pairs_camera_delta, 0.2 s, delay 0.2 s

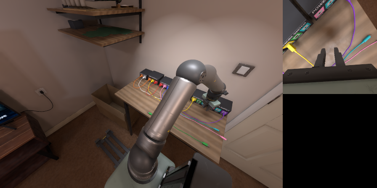R 504 110 735, 18 67 72, 26 67 -69, 23. Base. Camera 683, 0 -71 -70

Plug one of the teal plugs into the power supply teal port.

position x=+36 y=+65 z=-58 rotation rx=+0.2 ry=+23.4 rz=+23.0 | base forward=+0 left=+0 turn_left=+0.0
